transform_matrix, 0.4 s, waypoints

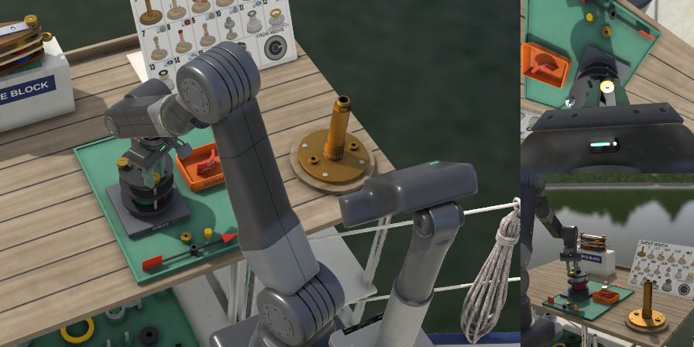R 527 88 161, 0 0 -100, -51 86 0, 23. Base. Camera -601 515 1580, 56 -34 -76, -46 -89 6
matrix: -0.858 -0.513 0.000 0.527 -0.513 0.858 0.000 0.088 0.000 0.000 -1.000 0.161; gripper: 0.023
base: 0.000 0.000 0.000

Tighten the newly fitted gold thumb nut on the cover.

matrix: -0.858 -0.514 -0.001 0.527 -0.514 0.858 0.000 0.088 0.001 0.000 -1.000 0.161; gripper: 0.038
